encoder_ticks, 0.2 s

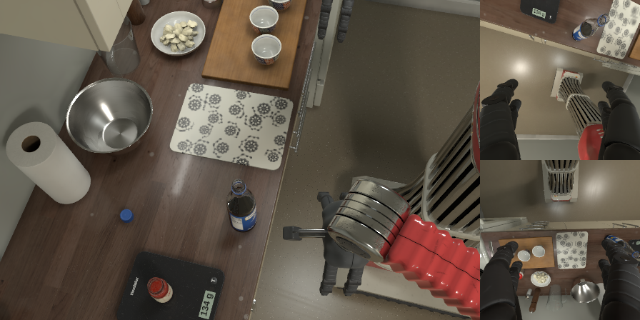R joints 140 11 -115 77 -41 91 146, 471 -24 420, 0 0 -100, 0 100 0, 126, tips 18 -74 147, 18 74 147, -18 74 147, -18 -74 147. L joints -2 119 20 100 -51 92 -58, 396 432 383, 6 -16 -99, 22 -96 17, 126, tips 18 74 147, 18 -74 147, -18 -74 147, -18 74 147. Torso joints 517. Camera 455 667 1152, 15 -40 -90, -97 -24 -5
3640,2171,737,2927,1580,3079,3706,126,18,-74,147,18,74,147,-18,74,147,-18,-74,147,2020,3404,2271,3187,1467,3091,1388,126,18,74,147,18,-74,147,-18,-74,147,-18,74,147,517

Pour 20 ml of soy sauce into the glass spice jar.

3640,2171,736,2929,1580,3078,3706,126,18,-74,147,18,74,147,-18,74,147,-18,-74,147,2029,3329,2251,3177,1463,3050,1480,126,18,74,147,18,-74,147,-18,-74,147,-18,74,147,518
